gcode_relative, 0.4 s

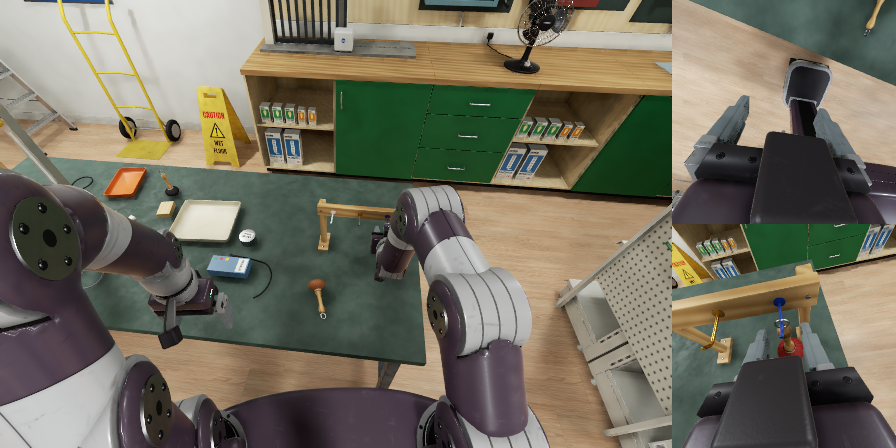R 616 -179 175, 86 -12 -50, -14 -99 0, 46. L 288 252 315, 0 0 -100, 0 -100 0, 94. Base. Camera 21 -3 900, 66 -3 -75, -4 -100 0

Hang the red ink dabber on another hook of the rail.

T1 G91 G1 X14.8 Y-2.5 Z-2.1
